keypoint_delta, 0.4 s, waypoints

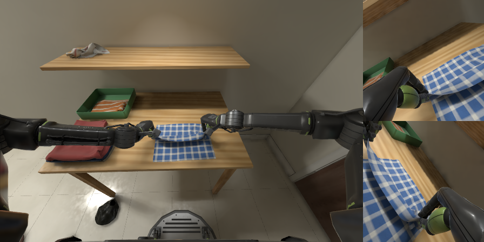R 125 508 420, -4 99 11, -52 -11 85, 0, tips 10 36 124, 17 48 125, 5 49 126, -12 47 122, -28 49 109. L -141 499 380, 19 97 17, 3 17 -99, 0, tips 14 -43 125, 17 -52 126, 3 -48 125, -12 -47 121, -28 -49 109. Base. Head 0 46. Camera 604, 0 72 70, 100 0 0

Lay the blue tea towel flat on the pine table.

R503526471500501491502502492t508525491i502487495m500493496r500500500l500500500 L504530464501500491500502491t504476490i503517493m501507497r500500500l500499500 B500500500
